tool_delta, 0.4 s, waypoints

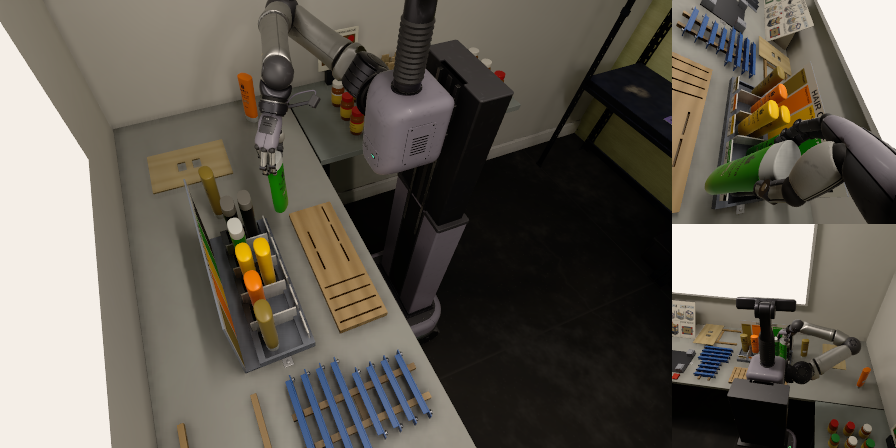R -134 692 698, 0 100 1, -28 1 -96, 44, tips 13 9 105, 21 65 105, 5 68 105, -8 36 47. Base. Camera 955, 1 80 60, 100 -1 0

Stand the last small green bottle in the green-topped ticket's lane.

R520569478499501446485t502528493i497486497m500485496r500500500
